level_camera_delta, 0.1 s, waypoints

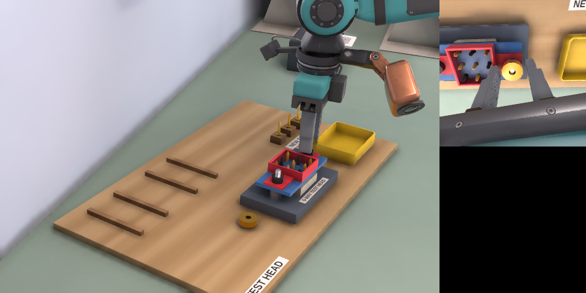R 168 487 975, 0 100 0, 34 0 94, 36. Camera 575, 2 46 89, 100 -5 0

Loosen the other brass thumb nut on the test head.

R500500499500515500500
